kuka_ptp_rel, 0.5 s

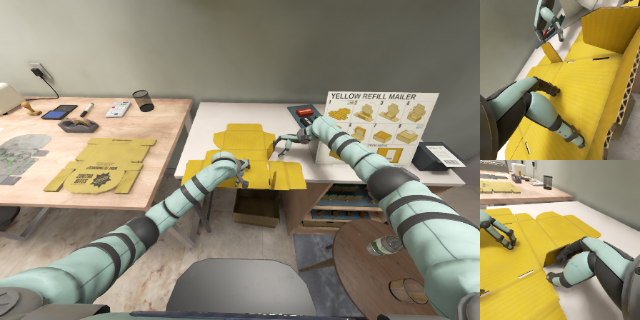R joints 59 35 -47 46 125 -72 0, 587 -153 47, -37 43 -82, 82 56 -8, 31, tips 14 23 104, 17 63 106, 4 70 105. L joints 35 13 -39 94 40 -84 48, 488 -1 12, 3 -2 -100, -88 47 -4, 81, tips 12 12 103, 18 -88 105, 4 -90 105. Torso joints 309. Base. Head 1 47. Camera 103 1 574, 64 2 -77, 2 -100 0

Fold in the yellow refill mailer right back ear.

R: PTP_REL {A1 6.27, A2 -6.01, A3 -6.27, A4 -0.11, A5 -12.61, A6 1.46, A7 -24.50}
R: GRIP(42.9)
R: SET_thumb({thumb_x 0.1, thumb_y 3.8, thumb_z 0.0})
R: SET_index({index_x -0.3, index_y -3.1, index_z 0.0})
R: SET_middle({middle_x 0.0, middle_y -3.4, middle_z 0.1})
L: PTP_REL {A1 0.03, A2 -0.02, A3 -0.03, A4 -0.17, A5 -0.03, A6 0.15, A7 -0.07}
L: SET_thumb({thumb_x 0.6, thumb_y -1.1, thumb_z 0.1})
L: SET_middle({middle_x -0.6, middle_y 1.5, middle_z 0.7})
